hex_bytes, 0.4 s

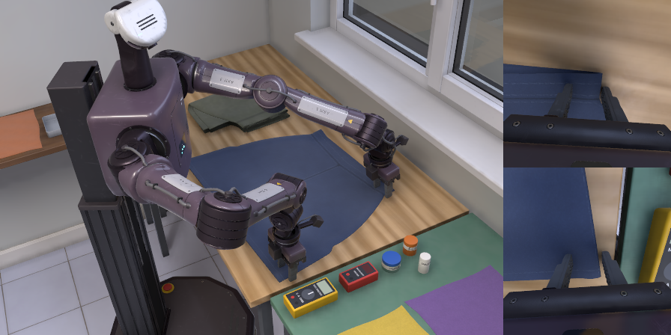R 7 1122 1008, -3 100 4, 48 5 -87, 44. L 312 1121 1310, 13 98 13, 48 5 -87, 43. Base. Camera 1136, -5 61 79, 100 8 0

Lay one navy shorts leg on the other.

8047C87FF7FC80E805AC08057D27F880C7FF7FDAB2800800800
